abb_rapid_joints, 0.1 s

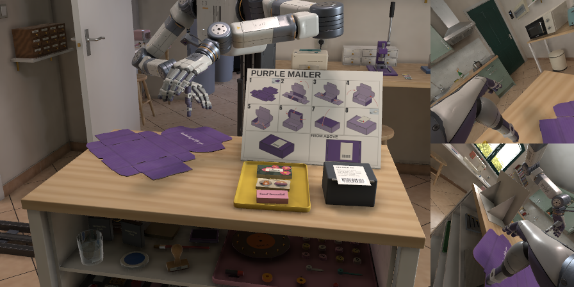R joints 31 33 -77 123 55 -34 -30, 275 97 75, 9 46 -89, -17 88 44, 96, tips 15 -12 123, 21 106 124, 4 106 125, -13 107 122, -28 104 102. L joints 74 82 -83 114 32 -49 77, 579 429 235, 36 0 -93, -88 -33 -34, 96, tips 15 13 123, 21 -106 124, 4 -106 125, -13 -107 122, -28 -104 102. Torso joints 739. Base. Camera 1211 1448 541, -56 -75 -34, -80 60 -1
T_ROB_R: MoveAbsJ [30.7,33.5,-76.9,122.9,55.4,-33.8,-30.3], vmax, fine, tool0;
T_ROB_R: g_MoveTo 96.0;
T_ROB_R: Set_thumb [14.9,-12.0,123.0];
T_ROB_R: Set_index [21.1,105.7,124.2];
T_ROB_R: Set_middle [4.0,106.4,125.3];
T_ROB_R: Set_ring [-12.5,106.7,121.6];
T_ROB_R: Set_little [-28.1,104.4,102.2];
T_ROB_L: MoveAbsJ [73.7,82.4,-82.9,113.9,32.1,-48.9,77.1], vmax, fine, tool0;
T_ROB_L: g_MoveTo 96.0;
T_ROB_L: Set_thumb [15.3,12.5,122.8];
T_ROB_L: Set_index [21.1,-105.7,124.2];
T_ROB_L: Set_middle [4.0,-106.2,125.3];
T_ROB_L: Set_ring [-12.6,-106.9,121.5];
T_ROB_L: Set_little [-28.1,-104.4,102.2];
Set_torso [738.5];
Set_base [0.0,0.0,0.0];

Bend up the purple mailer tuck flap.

T_ROB_R: MoveAbsJ [30.4,34.0,-77.1,122.9,59.9,-35.0,-29.7], vmax, fine, tool0;
T_ROB_R: Set_thumb [14.7,-12.0,123.0];
T_ROB_R: Set_index [21.1,105.6,124.3];
T_ROB_R: Set_ring [-12.6,106.7,121.6];
T_ROB_L: MoveAbsJ [73.7,82.4,-82.9,113.9,31.9,-48.9,77.2], vmax, fine, tool0;
T_ROB_L: Set_thumb [14.9,12.5,122.8];
Set_base [0.2,-0.2,0.0];
